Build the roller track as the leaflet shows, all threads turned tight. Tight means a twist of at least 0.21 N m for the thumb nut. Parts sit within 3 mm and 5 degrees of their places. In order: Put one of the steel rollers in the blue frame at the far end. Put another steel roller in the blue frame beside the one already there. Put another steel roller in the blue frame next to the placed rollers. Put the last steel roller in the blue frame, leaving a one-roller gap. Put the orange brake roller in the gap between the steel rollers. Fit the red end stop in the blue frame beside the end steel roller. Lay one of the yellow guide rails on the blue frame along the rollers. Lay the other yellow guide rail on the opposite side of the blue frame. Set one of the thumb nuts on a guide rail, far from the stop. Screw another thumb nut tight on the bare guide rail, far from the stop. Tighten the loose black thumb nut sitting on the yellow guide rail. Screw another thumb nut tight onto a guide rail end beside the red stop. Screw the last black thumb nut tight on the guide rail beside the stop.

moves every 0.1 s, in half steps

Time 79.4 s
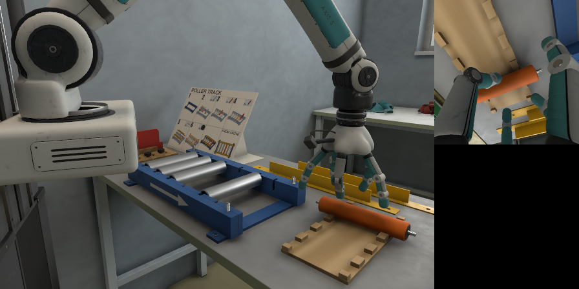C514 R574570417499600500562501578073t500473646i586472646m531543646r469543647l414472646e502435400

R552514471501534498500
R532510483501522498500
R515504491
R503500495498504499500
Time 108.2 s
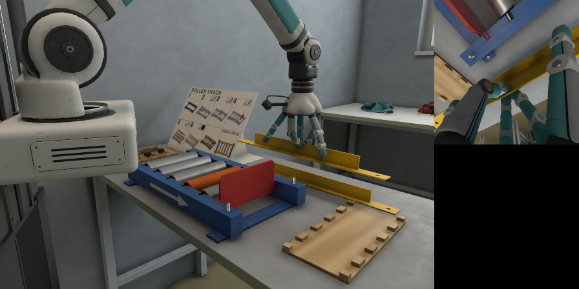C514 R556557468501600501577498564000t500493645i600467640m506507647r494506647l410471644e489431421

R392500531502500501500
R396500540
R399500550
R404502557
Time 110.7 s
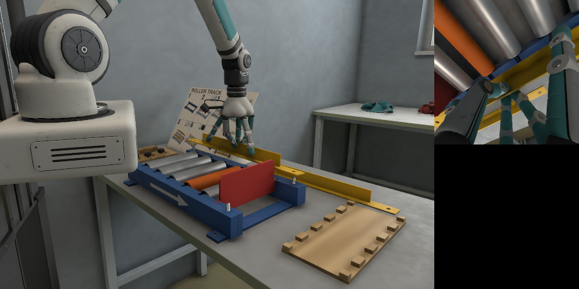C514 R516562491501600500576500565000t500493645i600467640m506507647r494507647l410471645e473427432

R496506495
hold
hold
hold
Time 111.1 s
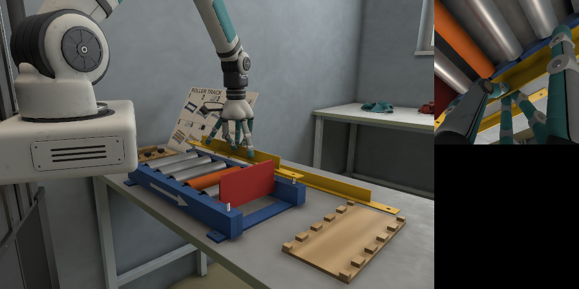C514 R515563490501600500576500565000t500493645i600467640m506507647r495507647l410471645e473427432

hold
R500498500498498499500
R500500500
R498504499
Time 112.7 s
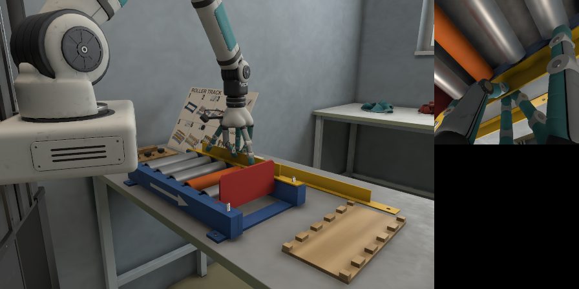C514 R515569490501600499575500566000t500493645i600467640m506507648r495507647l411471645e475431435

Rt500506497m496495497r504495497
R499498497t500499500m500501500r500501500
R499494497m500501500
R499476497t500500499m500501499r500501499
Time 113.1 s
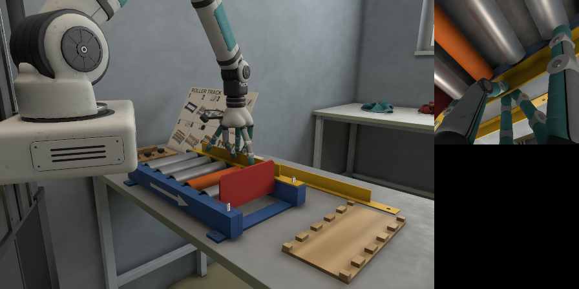C514 R515569490501600499575500566005t500490646i600467640m507508648r493508647l411471644e475431435

R499458497t500500499m500501499r500501499
R499452497t500498499i501500499m501502499r498502499l498500499
R497460498t500493500i505499496m504506499r496506500l491497496
R498476499t500493501i508498494l487496493
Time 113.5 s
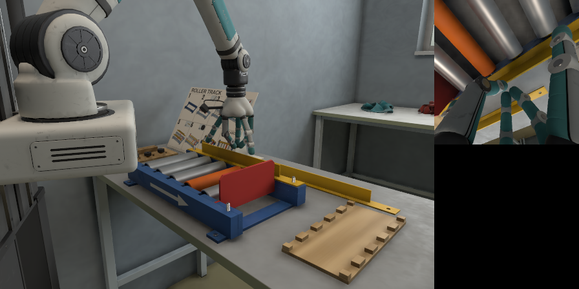C514 R515561490501600499575500566009t500488645i600467639m508510647r492510646l408470644e472426432

Ri510497492l484495490
R499498497i508497493m501502500l488496491
Ri506498495r500501500l489496492
Rl493498494
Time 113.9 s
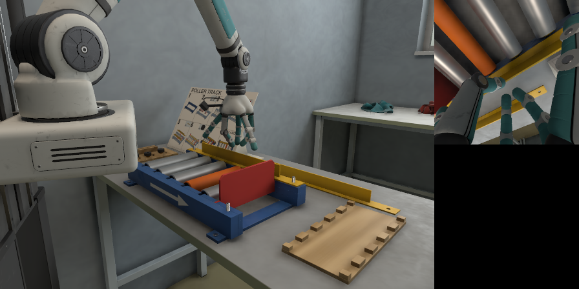C514 R515560490501600499575500566019t500483646i610464631m511514647r489514647l392465633e472426431

Ri502499498
B497502500
Ri501500499l499499499 B489507500
B478514500
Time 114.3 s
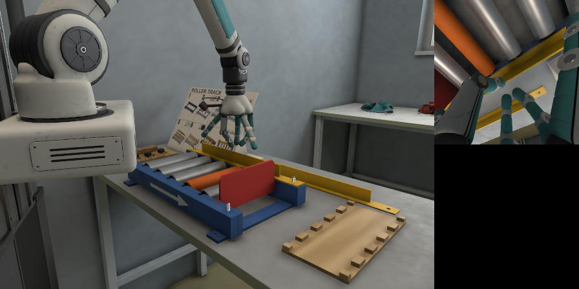C514 R514560491501600499575500566019t500483646i612463630m511514647r490514646l388464630e470426432

B468521500
B464524500
B465523500
B471519500
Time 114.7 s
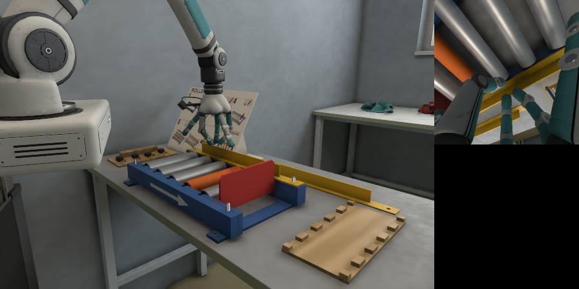C514 R496560497501600499575500566019t500483646i613464629m511514647r490514646l388463629e453426437

B480512499
B492505500
hold
hold
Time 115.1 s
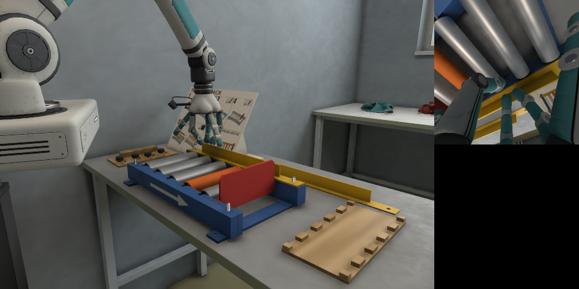C514 R491560498501600499575500566019t500483646i613464629m511514647r490514646l388463629e448426439

hold
hold
hold
hold
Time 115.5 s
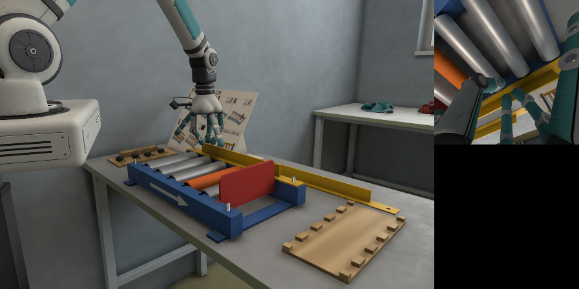C514 R491560498501600499575500566019t500483646i613464629m511514647r490514646l388463629e448426439

hold
R508488495
R521480492
R546480487
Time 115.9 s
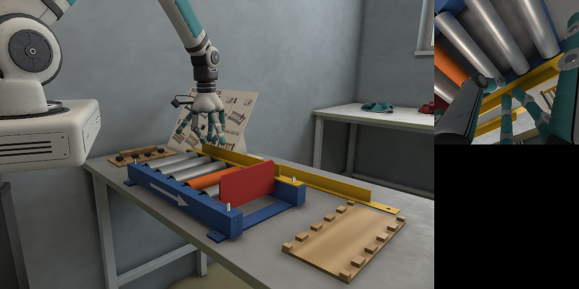C514 R494558498501600499575500566019t500483646i613464629m511514647r490514646l388463629e448426438

R568488482
R587496479
R593502476
R598506477
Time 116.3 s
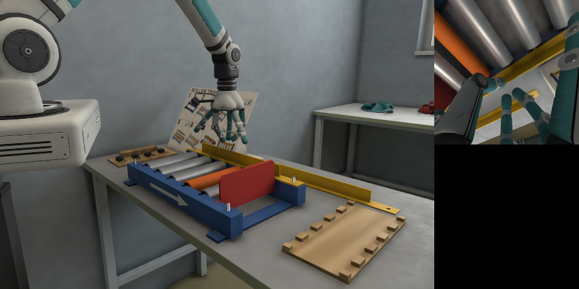C514 R514557493501600499575500566019t500483646i613464629m511514647r490514646l388463629e459431437

R599510475500502500500
R597512474
R596514476
R596516476503500499500
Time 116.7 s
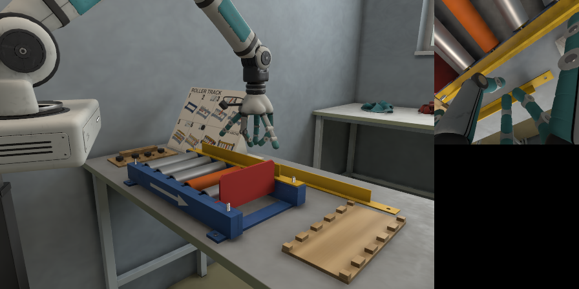C514 R532560489500600499576501565019t500483646i613464629m511514647r490514646l388463629e468438436

R596518476
R596520476
R595522478
R595526478501502498500
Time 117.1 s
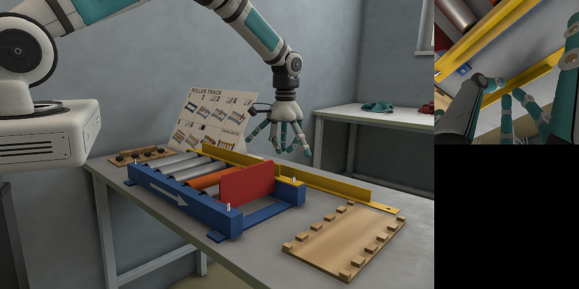C514 R553565484499600500576501565019t500483646i613464629m511514647r490514646l388463629e479451435

R592528478
R581532478
R566532483
R544528487
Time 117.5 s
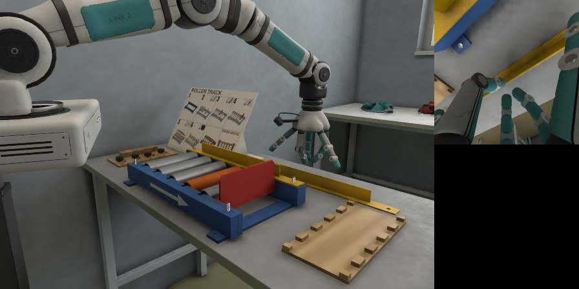C514 R571572480499600500576501565019t500483646i613464629m511514647r490514646l388463629e489470434

R523522493
R508512495
hold
hold
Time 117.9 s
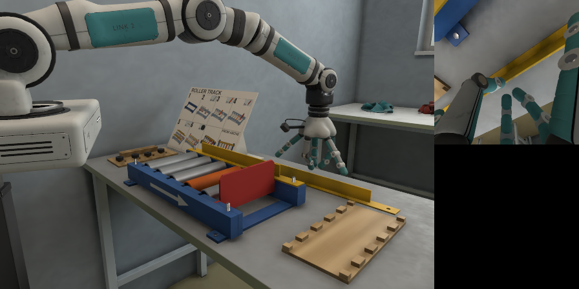C514 R574575479500600500576500565019t500483646i613464629m511514647r490514646l388463629e490475433

hold
R498512499
R498526499
R498530499
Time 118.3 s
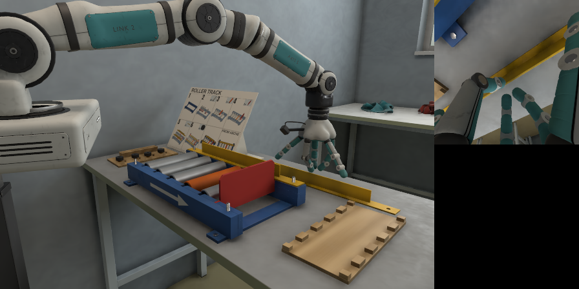C514 R574578479500600500576500565019t500483646i613464629m511514647r490514646l388463629e491477434

R498526496
R498522496
R498518496
R498510499
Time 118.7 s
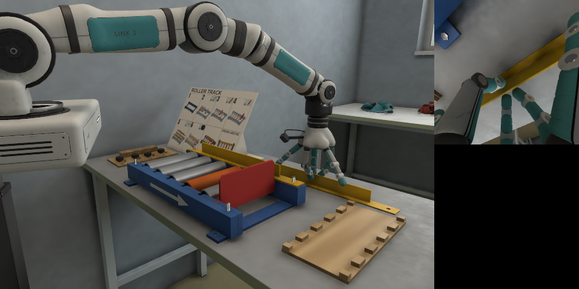C514 R574584479500600500576500565019t500483646i613464629m511514647r490514646l388463629e491481434

hold
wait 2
Rt500503500m498497500r502497500
Rt500504500m497496500r503496500
Rt500504500m497496500
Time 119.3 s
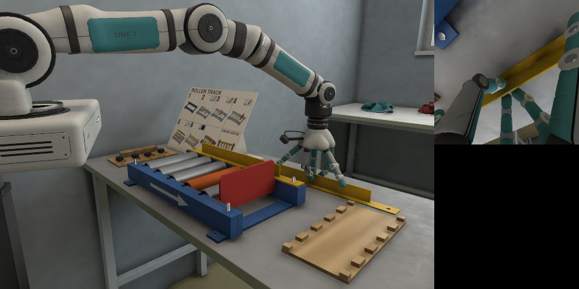C514 R574584479500600500576500565013t500486646i613464629m509512647r491512647l388463629e491481434

Rt500504501m496496500r503496500
Rt500504501m496496500r503496500
Rt500505500m496496500r503496500
Rt500506500m495494501r504495500
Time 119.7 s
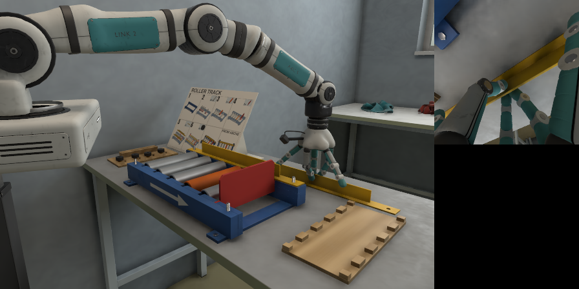C514 R574584479500600500576500565005t500490647i613464629m507508648r493508647l388463629e491481434

Rt500501499m495494501r505494501
Rt500506496i499500501m495494496r505494497
Rt500516489i495501504m490488488r510488489l505502504
Rt500525482i494502505m486482480r515483481l506502505
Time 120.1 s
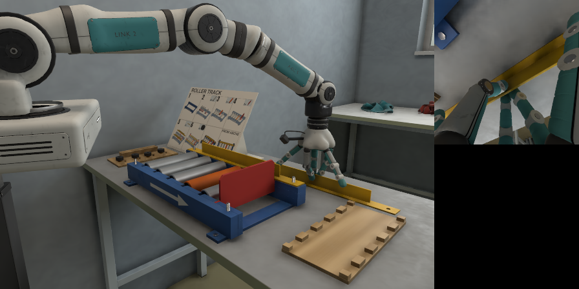C514 R574584479500600500576500565002t500491647i612464630m506506649r494506649l388463630e491482434

Rt500525481i494502505m485481480r515482481l506502505
Rt500524482i494502505r515481482l506502505
Rt500523484i494502505m485480482l506502505
R499492497i494502504m485479482l506502504
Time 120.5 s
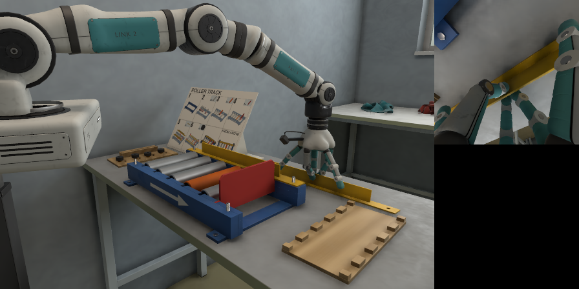C514 R574585479500600500576500565000t500493645i604466636m505507647r494507647l396466636e491482434

Ri494502504l506502504
Ri494502504l506502504
R497494498i493502504l506502504
Ri493502504l507502504
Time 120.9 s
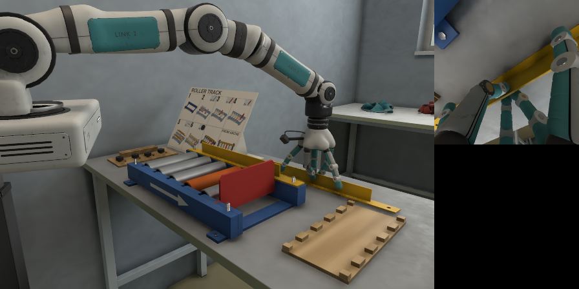C514 R574584479500600500576500565000t500493646i597468641m506507647r494507647l403468641e491481434

Ri494502503l507502504
R499486497i494502503l505502503
R499472497l504502502
R498452496
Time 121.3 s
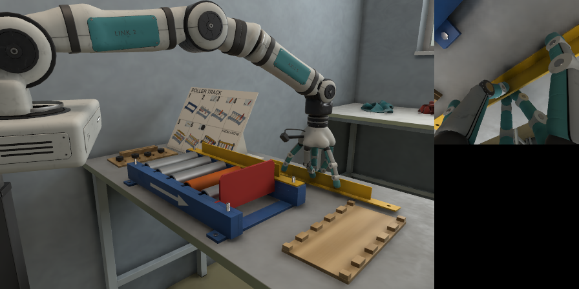C514 R574582479500600500576500565000t500493646i590471645m506507647r494507647l409470645e491480434

R497434498
R497426498
R497424498
R488426492
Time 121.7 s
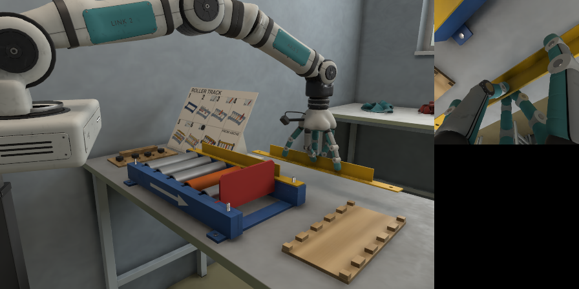C514 R574568479500600500576500565000t500493646i589471645m506507647r494507647l411471645e489470433

R473426483
R449434472
R429446462
R415458455
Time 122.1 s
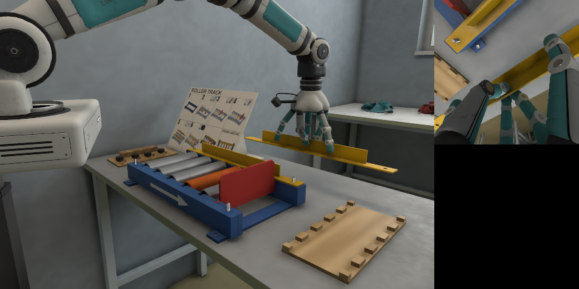C514 R565555474501600500576499565000t500493646i589471645m506507647r494507647l411471645e482450429

R407468453
R402474452
R401480451
R401482454
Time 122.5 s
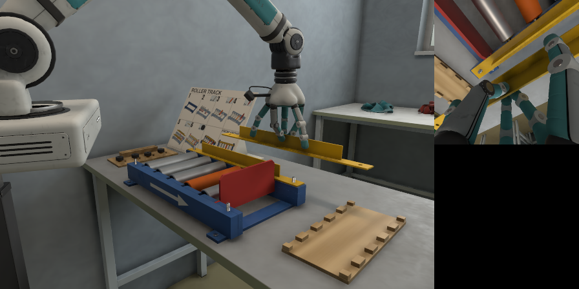C514 R544550465501600501576499565000t500493646i589471645m506507647r494507647l411471645e469431423

R401486454
R400488455
R399490457500500500500
R398492459t500523483m484480482r514481484
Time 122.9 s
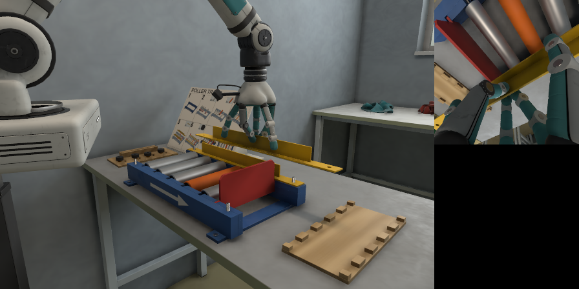C514 R523548456501600501576499565000t500493646i589471645m506507647r494507647l411471645e455418416

R397494461
R395496464
R396498467
R395498471
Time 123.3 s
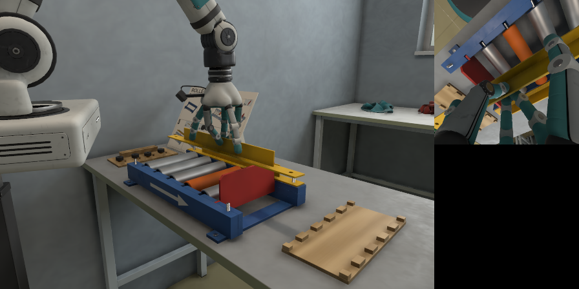C514 R501548449502600501576498564001t500494646i589471645m505507647r494507647l411471645e441411410

R392498479
R393498489
R400498500502500501500
R417500511
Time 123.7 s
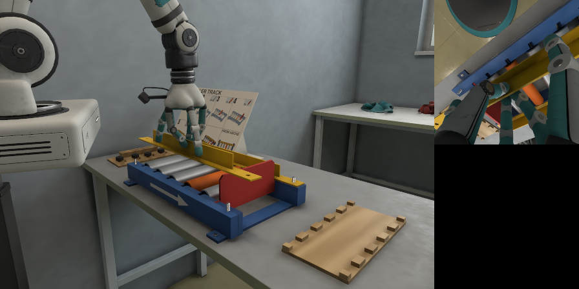C514 R478548447502600501576498564001t500494646i589471645m505507647r494507647l411471645e428406404

R440504519
R462516519
R481536514500500500500
R493548507
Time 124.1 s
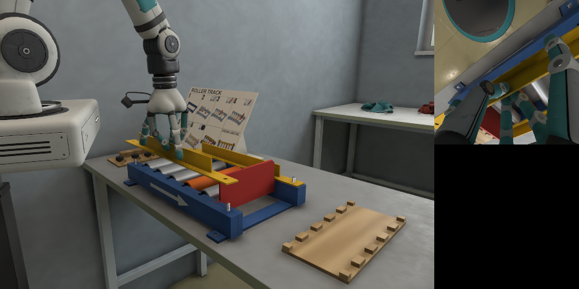C514 R469553451502600501576498564001t500494646i589471645m505507647r494507647l411471645e428407407

R499542502
R498526499
R499510497
hold
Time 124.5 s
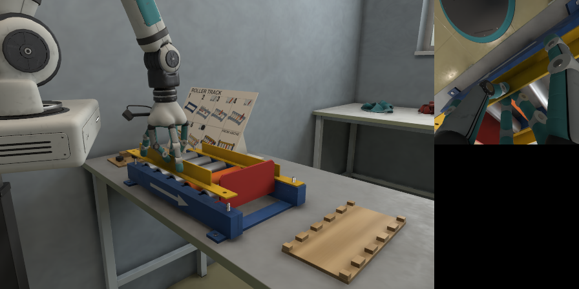C514 R469560451502600501576498565001t500494646i589471645m505507647r494507647l411471645e433409412

hold
hold
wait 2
R498500499
hold
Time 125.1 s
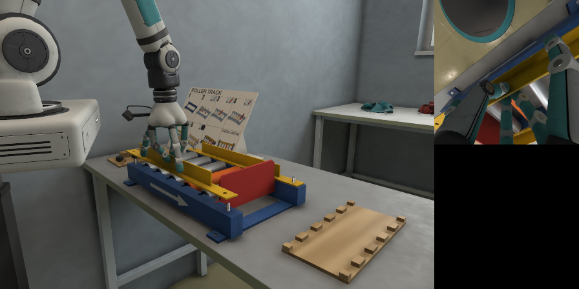C514 R469560451502600501576498565001t500494646i589471645m505507647r494507647l411471645e433409413

R501498498
hold
hold
R502504501499500502500
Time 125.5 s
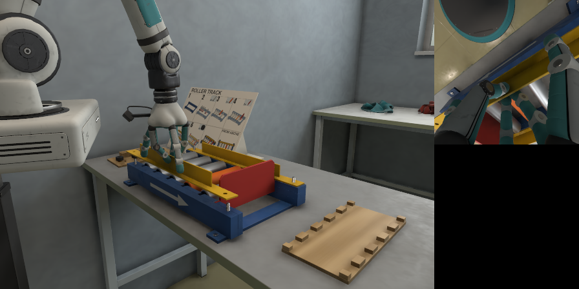C514 R469560451502600501576498565001t500494646i589471645m505507647r494507647l411471645e434409414

R505510503499498502500
R505514503499498502500
R503512499
R501506498
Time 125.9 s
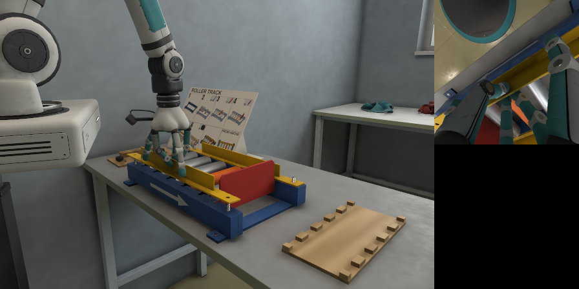C514 R470563452500600500576500565001t500494646i589471645m505507647r494507647l411471645e436411416

hold
hold
hold
hold
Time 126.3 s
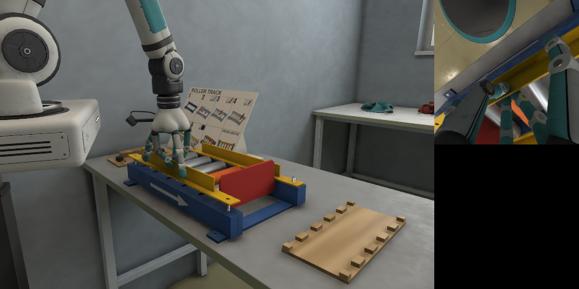C514 R470564452500600500576500565001t500494646i589471645m505507647r494507647l411471645e437411417

R498498499500498500500
R498502499
R498506499
R499506497
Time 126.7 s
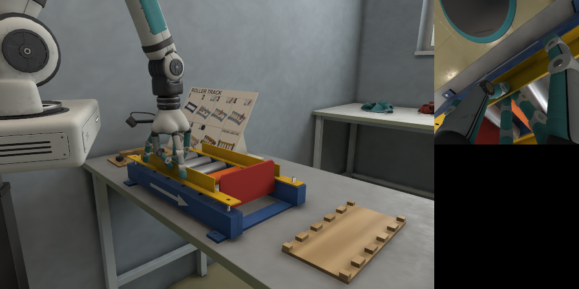C514 R470565452500600500575500566001t500494646i589471645m505507647r494507647l411471645e438412417

R499506497
R499508497t500523482m484480482r515481484
R499508497
R499508497
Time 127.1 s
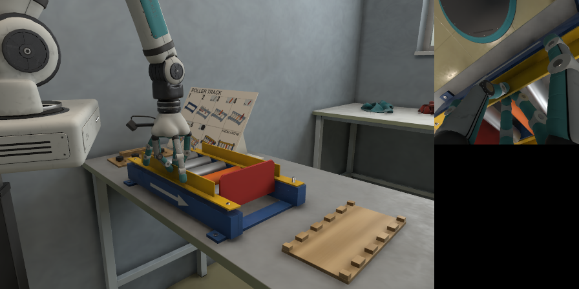C514 R470567452500600500575500566001t500494645i589471645m505508647r494507647l411471645e439413419

R499508497
R498508499
R498506499
R499504497
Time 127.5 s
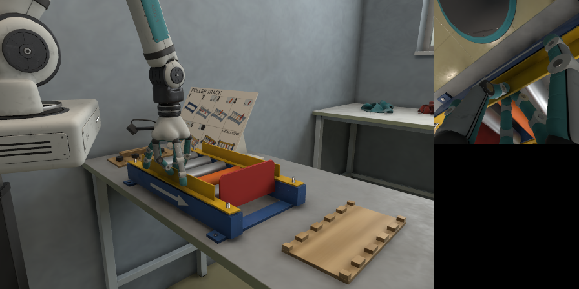C514 R470569452500600500575500566001t500494645i589471645m505508648r494508648l411471645e441414421

hold
hold
hold
hold
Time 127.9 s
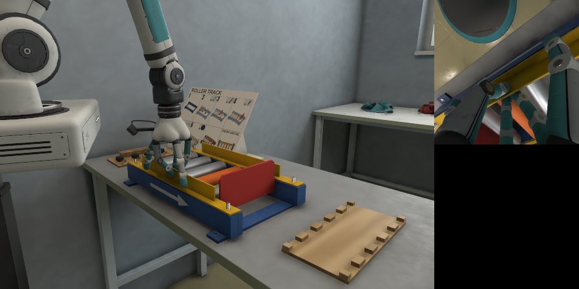C514 R470570452501600500575500566001t500494645i589471645m505508648r494508648l411471645e441414421

R498500499t500518488m487484487r512485488
Rt500506496m495494496r504495496
Rt500499500m500501500r500501500
R499496497
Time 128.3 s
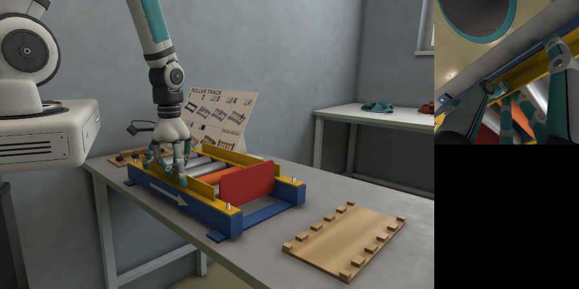C514 R470570452501600500575500566003t500492646i589471645m506508648r493508648l411471645e441414421

R499484497m500501500r500501500
R498468499t500500499m500500499
R497452505500498500500t500498499m501502499r499502499
R493446515500494500500t500493499i508497496m503505499r497505499l492497496
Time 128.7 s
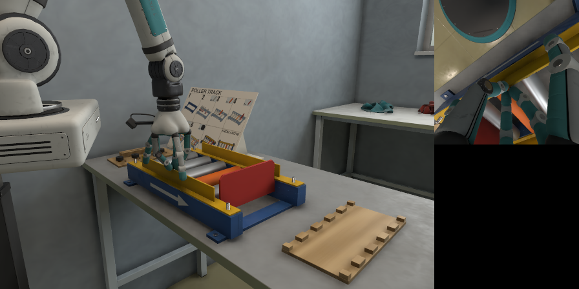C514 R470562453501600500574500567007t500490645i589471645m507510648r492510648l411471645e435410415

R482454539500484500500t500489501i513496492m505507499r496507499l487496492
R471470567499474502500t500487501i516495490m506508499r494509499l484495490
R464488586499466502500t500488501i513496491m507509500r494509500l487496491
R463500595502462501500i510497493r495507500l490497493
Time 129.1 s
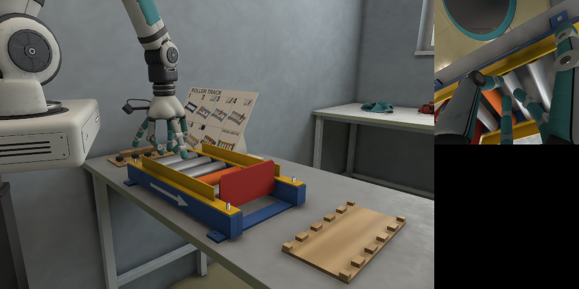C514 R465557466500600499562500578028t500477646i604466636m512517646r487518646l396466636e432410419

R462506597502462501500i508497494l492497494
R460508596502462501500
R460512596502462501500i503499497l497499497
R460516596502464501500
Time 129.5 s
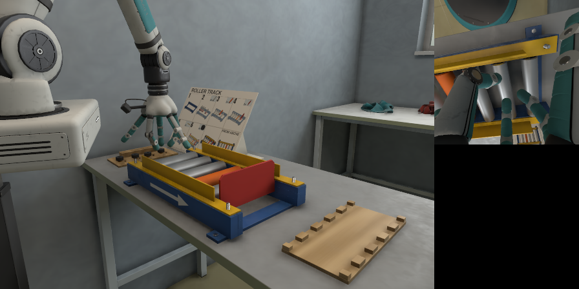C514 R457559487500600499538500593037t500473646i611464631m516522647r484522647l389464631e431415431

R460518596502464501500l498499498
R461518594502462501500i503499497l497499497
R461518594502462501500
R461520594502464501500
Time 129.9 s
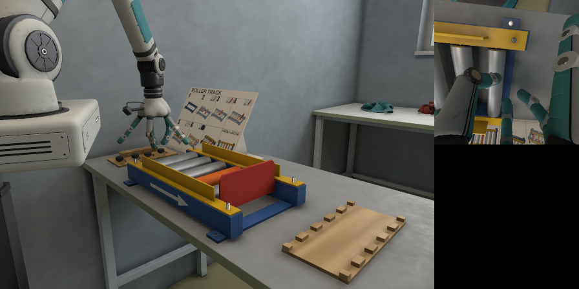C514 R448563508500600499511501599038t500473646i611464631m516522647r484522647l388464630e430423445

R461522594502464501500
R461524594502464501500
R460524593502464501500
R461524591503462499500
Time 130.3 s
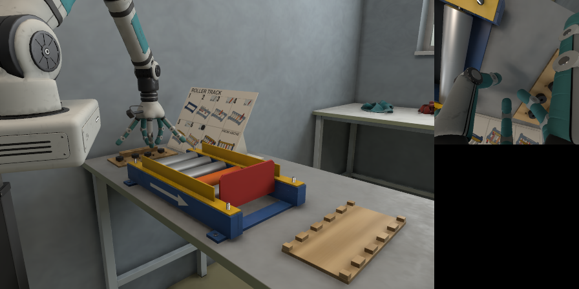C514 R440569529500600499484501599038t500473646i611464631m516522647r484522647l389464631e427435458

R463524592503464499500
R463526592502464501500
R466526583502468501500
R471524572503472499500
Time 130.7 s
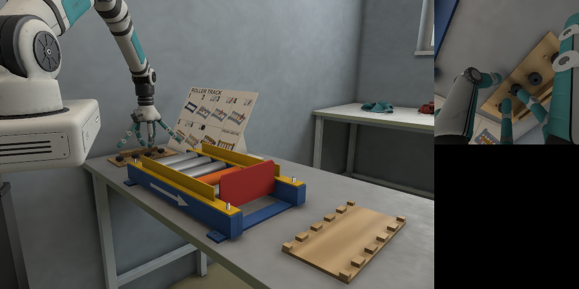C514 R433575549500600499458501591038t500473646i611464631m516522647r484522647l389464631e423449469

R478520550503480499500
R485514531500488500500
R494506513500494500500
hold
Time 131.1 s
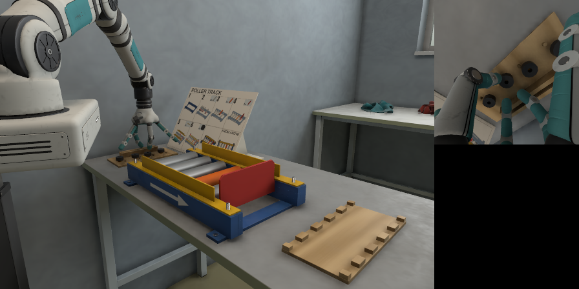C514 R430578557500600499449501586038t500473646i611464631m516522647r484522647l389464631e422458473

hold
R499510497503500499500
R500520500
R499526497502500501500
